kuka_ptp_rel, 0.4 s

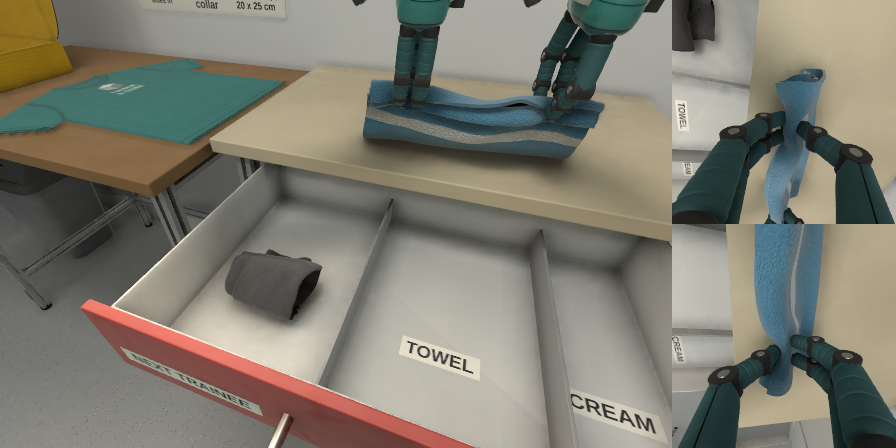R joints 90 21 -67 38 76 -78 26, 659 -83 893, 17 3 -99, 98 14 17, 8, tips 0 -11 145, 12 14 147, -12 14 147. L joints 91 28 -75 53 -101 78 53, 632 90 892, 17 3 -98, 97 15 18, 9, tips 0 22 146, 12 -3 147, -12 -4 147. Torso joints 476. Base. Head 20 40. Camera 188 29 1038, 72 26 -64, 34 -94 0

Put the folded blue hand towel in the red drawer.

R: PTP_REL {A1 2.80, A2 -3.23, A3 1.80, A4 -5.03, A5 2.60, A6 -3.91, A7 -18.13}
R: GRIP(0.0)
L: PTP_REL {A1 -0.20, A2 6.98, A3 1.03, A4 16.76, A5 1.40, A6 6.60, A7 25.55}
L: GRIP(0.4)
